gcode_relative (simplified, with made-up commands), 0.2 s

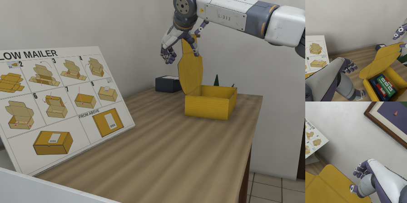R 728 9 1107, 42 9 -90, 89 18 43, 28, tips 15 25 125, 21 68 125, 4 69 125, -13 69 122, -28 71 109. L 688 232 1021, -20 -64 -75, -98 16 13, 68, tips 15 -5 124, 21 -88 126, 4 -88 125, -12 -89 122, -27 -91 109. Base. Camera 415 1091 1079, 40 -89 -24, -91 -41 0

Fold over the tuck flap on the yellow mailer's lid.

T1 G91 G1 X0.0 Y0.0 Z0.0 A0.0 B0.0 C0.0 S28.4
T2 G91 G1 X0.0 Y0.0 Z0.0 A0.0 B0.0 C0.0 S67.8
